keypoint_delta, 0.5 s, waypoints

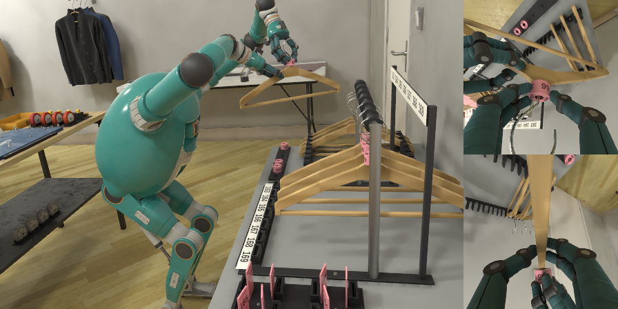R 147 241 1497, 75 56 34, -40 -2 92, 6, tips 0 -11 144, 12 12 146, -12 12 146. L 195 188 1523, 29 83 -47, 80 6 60, 24, tips 0 21 145, 12 -21 146, -12 -21 146. Base. Camera 547, -3 33 94, 99 10 0

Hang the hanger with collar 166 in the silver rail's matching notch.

R500500500498499505503499495t500524487i500480491m500478489 L500503500489499492512501509t500497499i500503499m500502499 B500500500
